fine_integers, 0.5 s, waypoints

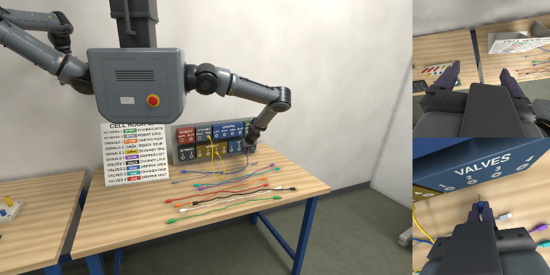R 447 -498 89, 51 14 -85, 25 -97 0, 13. L 242 438 572, 10 -1 -99, 2 -100 2, 94. Base. Camera -850 -263 714, 93 2 -38, 2 -100 0
44735,-49785,8914,-29296,-3740,-8361,1274,24231,43796,57221,31216,270,1600,9400,0,0,0

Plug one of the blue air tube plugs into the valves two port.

46615,-48432,8582,-28884,-5030,-8253,0,24256,43807,57237,31214,270,1605,9400,1,3,0
